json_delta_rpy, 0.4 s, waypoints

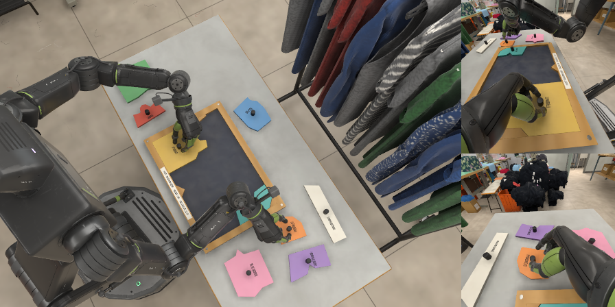R 462 -460 54, 54 -31 -78, -50 -87 -1, 17, tips 15 24 124, 15 69 125, 6 43 74, -10 40 66, -21 39 59. L 394 -14 34, -53 -3 -85, -2 100 -2, 14, tips 15 -26 125, 15 -67 126, 7 -44 72, -10 -41 63, -21 -39 58. Base. Camera 212 -477 1336, 21 24 -95, 74 -67 0

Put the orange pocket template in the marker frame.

{"right": {"position": {"x": 0.2, "y": 0.0, "z": -2.9}, "rotation": {"roll": -0.2, "pitch": 0.0, "yaw": -1.5}, "thumb": {"thumb_x": 0.3, "thumb_y": 0.2, "thumb_z": -0.2}, "index": {"index_x": -0.2, "index_y": -1.0, "index_z": 0.2}, "middle": {"middle_x": -0.1, "middle_y": 0.1, "middle_z": 0.2}, "ring": {"ring_x": 0.0, "ring_y": 0.0, "ring_z": 0.2}, "little": {"little_x": 0.2, "little_y": 0.4, "little_z": -0.4}}, "left": {"position": {"x": 0.0, "y": 0.2, "z": 9.1}, "grip": 0.18, "thumb": {"thumb_x": 0.1, "thumb_y": 2.3, "thumb_z": 0.0}, "index": {"index_x": 0.0, "index_y": -1.8, "index_z": -0.1}, "middle": {"middle_x": 0.0, "middle_y": -0.2, "middle_z": 0.7}, "ring": {"ring_x": 0.0, "ring_y": 0.9, "ring_z": 2.4}, "little": {"little_x": 0.4, "little_y": -0.1, "little_z": 0.4}}, "base": {"forward": 0.0, "left": -0.2, "turn_left": 0.0}}
